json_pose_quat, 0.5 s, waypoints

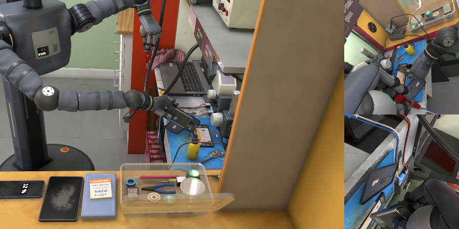R 658 226 852, 82 40 -42, -49 86 -14, 2, tips 15 36 124, 22 53 125, 4 53 125, -12 50 120, -27 49 109. L 441 270 1078, 0 0 -100, -96 26 0, 0, tips 15 -41 124, 25 -55 127, 6 -49 124, -10 -43 57, -22 -41 52. Camera 1371 -853 1711, -47 69 -55, 78 61 10
{"right": {"position": [0.658, 0.226, 0.852], "rotation": [0.534, -0.252, 0.803, 0.081], "gripper": 0.002, "thumb": [0.015, 0.036, 0.124], "index": [0.022, 0.053, 0.125], "middle": [0.004, 0.053, 0.125], "ring": [-0.012, 0.050, 0.120], "little": [-0.027, 0.049, 0.109]}, "left": {"position": [0.441, 0.270, 1.078], "rotation": [0.001, 0.607, -0.795, 0.001], "gripper": 0.000, "thumb": [0.015, -0.041, 0.124], "index": [0.025, -0.055, 0.127], "middle": [0.006, -0.049, 0.124], "ring": [-0.010, -0.043, 0.057], "little": [-0.022, -0.041, 0.052]}}

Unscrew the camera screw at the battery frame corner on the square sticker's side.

{"right": {"position": [0.661, 0.219, 0.850], "rotation": [0.478, -0.073, 0.854, 0.190], "gripper": 0.000, "thumb": [0.018, 0.065, 0.112], "index": [0.019, 0.033, 0.115], "middle": [0.004, 0.048, 0.123], "ring": [-0.011, 0.044, 0.117]}, "left": {"thumb": [0.016, -0.048, 0.122], "index": [0.022, -0.046, 0.124], "middle": [0.005, -0.048, 0.123], "ring": [-0.011, -0.043, 0.056], "little": [-0.022, -0.041, 0.051]}}
